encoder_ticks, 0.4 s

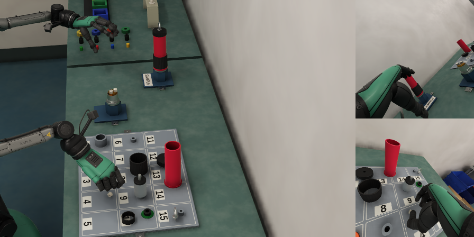R joints -26 31 13 114 1 -65 80, 354 -449 46, 22 10 -97, 41 -91 0, 15, tips 17 25 106, 17 66 108, 6 44 74, -10 40 66, -21 39 60. L joints 35 18 -7 52 104 -62 -92, 620 166 154, 39 -60 -70, -39 59 -71, 96, tips 15 12 123, 21 -106 124, 4 -106 125, -12 -107 122, -28 -104 102. Torso joints 342. Base. Camera -124 -1665 1184, 41 71 -58, 86 -50 0
1747,2400,2191,3348,2056,1309,2961,15,17,25,106,17,66,108,6,44,74,-10,40,66,-21,39,60,2443,2256,1966,2640,3228,1342,998,96,15,12,123,21,-106,124,4,-106,125,-12,-107,122,-28,-104,102,342,0,0,2048

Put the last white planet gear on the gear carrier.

1758,2384,2167,3300,2024,1349,2977,12,17,28,107,17,66,108,6,44,74,-10,40,66,-21,39,60,2444,2255,1966,2636,3228,1342,995,96,15,12,123,21,-106,124,4,-106,125,-12,-107,122,-28,-104,102,343,0,0,2048
